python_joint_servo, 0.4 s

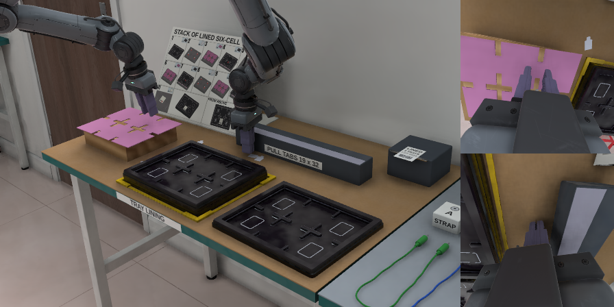R joints 26 5 -61 59 -50 -56 -2, 372 -4 21, 0 2 -100, 97 25 0, 2. L joints -27 40 -13 113 -38 -56 70, 268 299 102, 21 0 -98, 0 -100 0, 24. Torso joints 653. Base. Camera -727 -1087 732, 62 66 -42, 70 -71 -7
right.servo_j([0.453, 0.093, -1.056, 1.022, -0.878, -0.977, -0.032])
right.gripper.move(0.002)
left.servo_j([-0.475, 0.700, -0.227, 1.967, -0.660, -0.973, 1.223])
left.gripper.move(0.024)
torso.move(0.653)
base.move(0.000, 0.000, 0.000)

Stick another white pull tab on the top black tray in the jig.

right.servo_j([0.472, 0.072, -1.059, 0.972, -0.862, -0.959, -0.054])
right.gripper.move(0.000)
left.servo_j([-0.475, 0.701, -0.226, 1.966, -0.660, -0.972, 1.223])
